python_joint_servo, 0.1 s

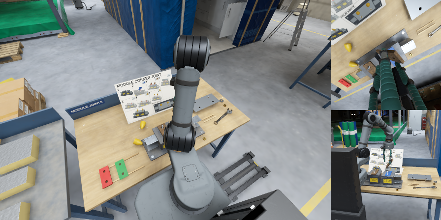R joints 14 24 14 118 -10 57 -66, 459 -206 1031, 4 6 -100, 16 -99 -5, 60. Torso joints 806. Base. Camera 9 132 1637, 58 -31 -76, -47 -88 0
arm.servo_j([0.244, 0.423, 0.240, 2.055, -0.175, 1.002, -1.156])
arm.gripper.move(0.060)
torso.move(0.806)
base.move(0.000, 0.000, 0.000)

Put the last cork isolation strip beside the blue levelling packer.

arm.servo_j([0.273, 0.456, 0.234, 2.063, -0.117, 1.038, -1.114])
arm.gripper.move(0.047)
